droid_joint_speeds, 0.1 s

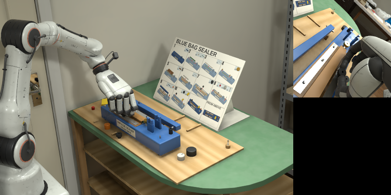R joints -28 15 106 -64 91 97, 548 99 80, 1 -2 -100, 14 -99 2, 7, tips 20 46 155, 28 86 157, 9 63 99, -14 59 89, -31 58 80. Torso joints 457. Base. Camera -321 -1293 960, 52 73 -44, 80 -60 -5

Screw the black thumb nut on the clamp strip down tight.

[0.00, 0.00, 0.00, 0.00, 0.00, 0.00, 1.00, 0.014, -0.007, 0.001, 0.000, 0.000, 0.000, 0.000, 0.000, 0.000, 0.000, 0.000, 0.000, 0.000, 0.000, 0.000, 0.000, 0.000, 0.000, 0.00]
